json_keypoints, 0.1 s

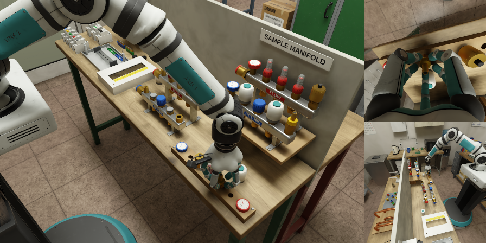R 494 -403 57, 0 0 -100, 93 36 0, 34, tips 0 -25 146, 24 -8 147, 15 20 147, -14 20 147, -24 -7 147. Base. Camera 93 -744 768, 45 59 -68, 78 -62 -2
{"arm": {"points": [494.5, -403.4, 177.1, 469.3, -413.0, 57.1, 519.3, -393.6, 57.0], "thumb": [0.0, -24.7, 146.1], "index": [23.6, -7.9, 146.6], "middle": [14.6, 20.1, 146.5], "ring": [-14.3, 20.4, 146.7], "little": [-23.8, -7.5, 146.5]}, "base": [0.0, 0.0, 0.000]}

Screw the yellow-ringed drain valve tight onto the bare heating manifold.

{"arm": {"points": [494.4, -402.9, 176.9, 471.0, -412.0, 57.0, 517.5, -393.9, 56.9], "thumb": [0.0, -22.7, 146.1], "index": [20.6, -6.9, 146.6], "middle": [12.6, 17.0, 146.5], "ring": [-12.3, 17.4, 146.7], "little": [-20.8, -6.5, 146.5]}, "base": [-0.1, 0.0, 0.000]}
